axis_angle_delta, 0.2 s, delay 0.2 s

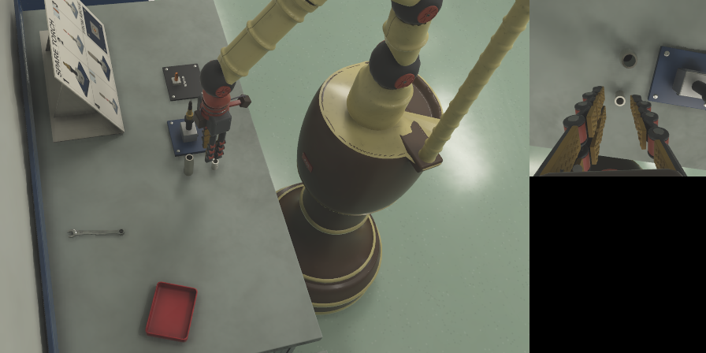R 505 -46 112, 0 0 -100, 5 -100 0, 32. Base. Camera 932 759 1432, -33 -43 -84, -90 42 14

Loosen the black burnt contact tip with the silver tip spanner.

position: 9.0 1.8 -0.2; rotation: 0.01 0.01 1.00 41.9; gripper: 2.9
